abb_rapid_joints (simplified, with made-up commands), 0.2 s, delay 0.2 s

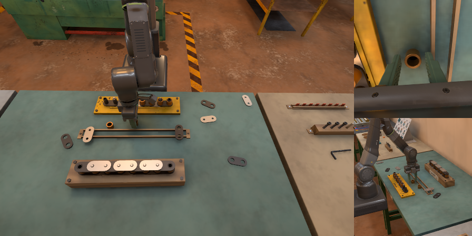R joints -11 30 114 0 36 -80, 408 0 25, 0 0 -100, 100 1 0, 39. Torso joints 441. Base. Camera 837 140 626, -60 5 -80, 2 100 5
MoveAbsJ [-10.8,29.9,114.2,-0.2,36.0,-79.7], v10, fine, tool0;
g_MoveTo 38.9;
Set_torso [441.4];
Set_base [0.0,0.0,0.0];

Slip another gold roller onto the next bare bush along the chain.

g_MoveTo 0.0;
Set_base [-0.1,-0.1,0.0];
